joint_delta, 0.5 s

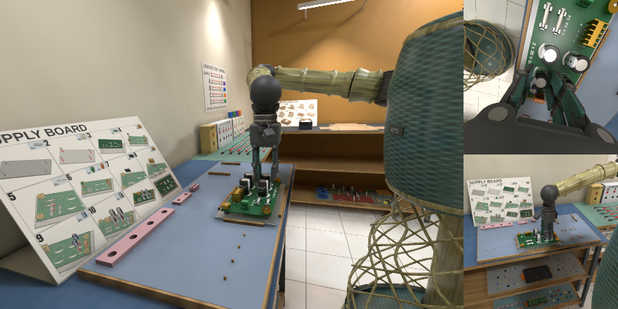R joints 102 28 78 120 -84 -80 15, 574 37 88, 1 0 -100, 97 -26 1, 33. Torso joints 561. Base. Camera 627 648 300, 7 -97 -24, -100 -6 -5

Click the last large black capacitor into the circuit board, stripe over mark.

R525503525496538478492540 B500500500
